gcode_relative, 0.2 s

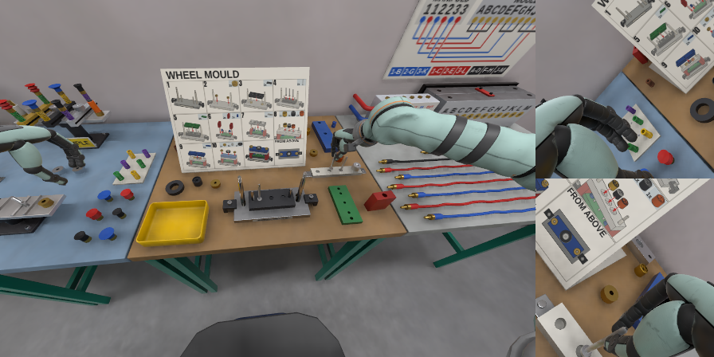R 562 -263 932, 0 0 -100, 99 17 0, 0, tips 13 32 104, 13 48 105, 5 37 59. L 436 331 1054, 0 0 -100, -100 0 0, 30, tips 13 -18 105, 20 -60 105, 6 -61 106. Base. Head -6 39. Camera 179 -9 1303, 64 -8 -77, -10 -99 2

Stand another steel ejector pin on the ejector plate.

T1 G91 G1 X-8.5 Y16.1 Z33.1
T2 G91 G1 X0.1 Y-0.3 Z0.1 A0.0 B0.0 C0.0 S29.8
